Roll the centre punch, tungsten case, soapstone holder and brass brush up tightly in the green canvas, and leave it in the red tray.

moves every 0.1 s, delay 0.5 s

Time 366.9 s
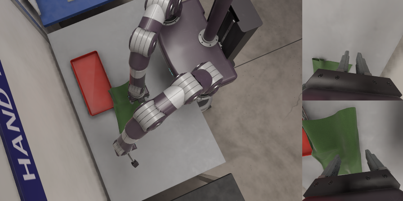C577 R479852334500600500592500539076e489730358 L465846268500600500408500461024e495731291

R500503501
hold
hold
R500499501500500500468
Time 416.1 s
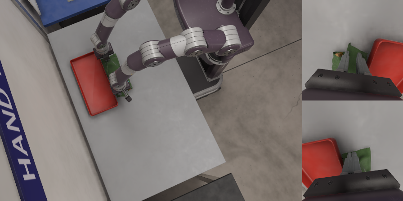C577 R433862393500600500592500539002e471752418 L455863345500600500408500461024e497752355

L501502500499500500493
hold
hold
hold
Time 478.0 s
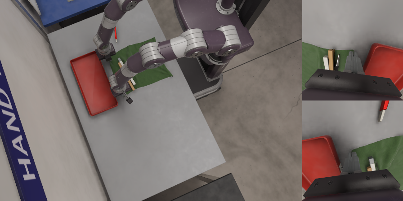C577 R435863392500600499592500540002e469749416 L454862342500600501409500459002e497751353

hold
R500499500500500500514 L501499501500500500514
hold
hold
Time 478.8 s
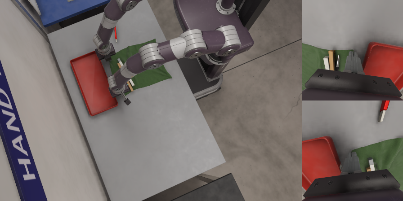C577 R435863392500600500592500539002e469750416 L453862342500600500408500461002e497752353

R506475526500504500500 L509473514500498500500
R508480541500507500509 L514473525500495500514
R508486550500509500500 L515481532499495500500
R508490551500509500500 L513491533500496499500
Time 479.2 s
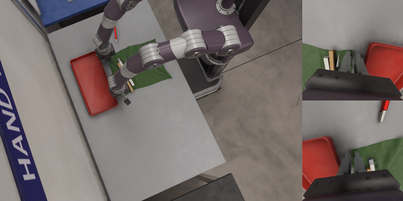C577 R435863392500600500592500539016e469749416 L453862342500600500408500461016e497752353

R509496546501508499500 L511499532500497499500
R510501540501507499500 L510503530500497499500
R511506537501507500500 L507503520
R510507536500506500500
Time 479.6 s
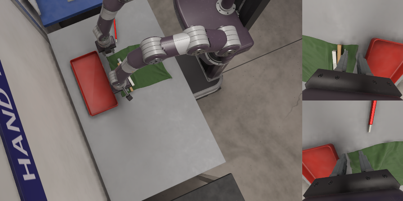C577 R436855402499600499594501534038e469738421 L456853347499600500409499458030e498741356

R511507536500506500500 L502499501501500500500
R510506534501506500500
R508504522501504500500 L501499499
R504501509
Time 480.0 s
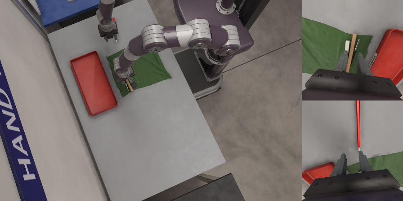C577 R440853421500600499597501523038e466731432 L461852360500600499411500454030e499737365

hold
hold
hold
hold
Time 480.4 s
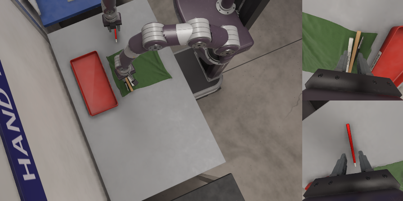C577 R443855434499600499599501515038e463731441 L461852362500600500412500453030e499736366

R503505497 L494504508500500500494
R506511495 L488509515500501500500
R507513496 L490514512
R507510499 L496514504
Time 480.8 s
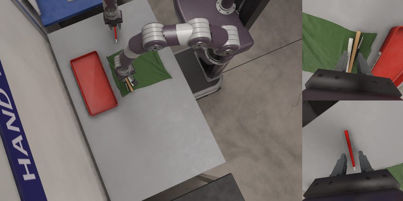C577 R444856438499600499599501512038e463731443 L461852362500600500412500453030e499737366

R505506500 L501512500500500501500
R504503500 L502507500
R504501500 L502504500
R506500500 L501503500500500500476
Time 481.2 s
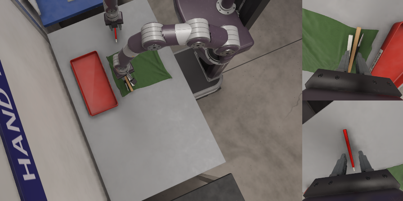C577 R445859437499600499599501512038e462733441 L459854365501600500411501454024e498740368

R507499500
R508499501
R508499501
R506498500
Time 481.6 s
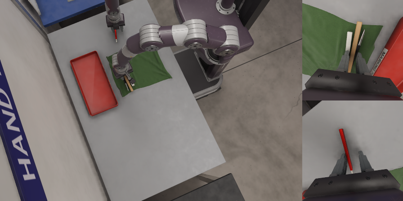C577 R447862436499600500599501512038e462736441 L458859366500600500411500454024e496744368

R498492499
R491486499
R492488500
hold
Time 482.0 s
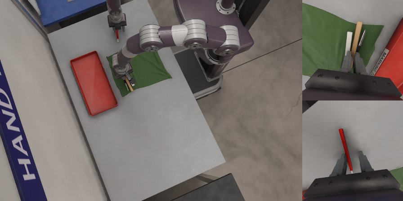C577 R449862437499600499599501513038e462736440 L457860366500600500411500454012e496745368

hold
hold
hold
hold
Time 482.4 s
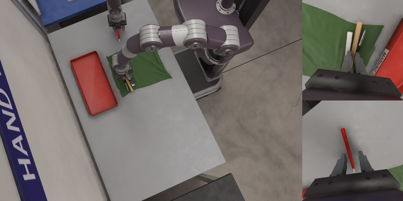C577 R448859437499600499599501513038e463734441 L458860366500600500411500454012e496745368

R502499499
hold
R501499499
hold
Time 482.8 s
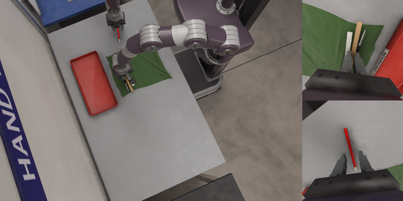C577 R448858437499600499599501512038e463733441 L458860366500600500411500454012e496745368

hold
R503506502500498500500 L501494499
R505512504500496500500 L501487499
R506512503 L503479495
R505508501 L507475490
R504505500 L514481478500501500500
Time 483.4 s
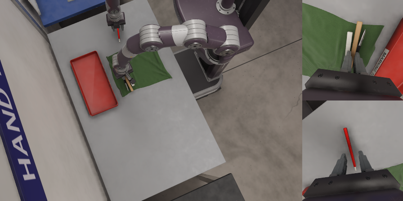C577 R448858436499600499599501512038e463733441 L458860366500600500411500454012e496745368

R503503500 L519491468500502500500
R504500500 L522497462
R505497500 L523498461500502500500
R505496500 L523497461
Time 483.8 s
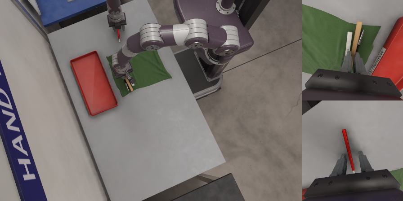C577 R449862437500600499599500516038e462736441 L458856365500600500411500454012e497741368

R505496501 L523497462499502500500
R505496501500499500500 L522497462
R505495501 L522498462500502499500
R505495501 L522498462500502499500
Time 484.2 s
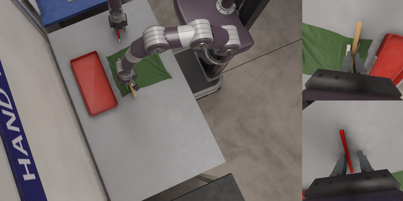C577 R450864438499600500599501516038e461738441 L465851354500600500410500456012e501734360

R505496501 L523498461
R506497501 L523497462499501500500
R504497500 L521497464499502500500
R496492499 L513498477
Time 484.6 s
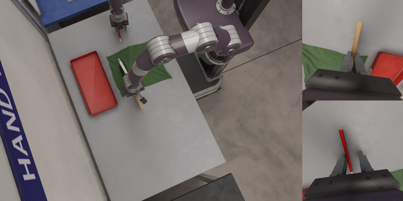C577 R452863438499600500599501516038e462736441 L474850338499600500409499458012e506731349

R489489499 L505499491
R490491500
hold
hold
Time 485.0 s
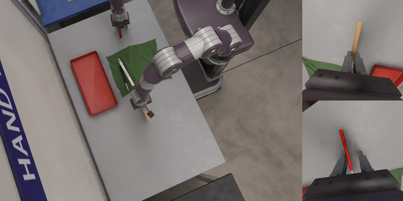C577 R453861438499600500599501517038e463734441 L482849324500600501409500460012e512731338

hold
hold
hold
R501499501
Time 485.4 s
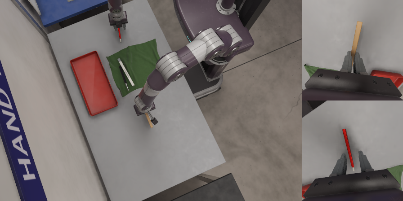C577 R451858437499600500599501517038e463732441 L486849316500600500408500461012e514730334

hold
R501499501
hold
hold
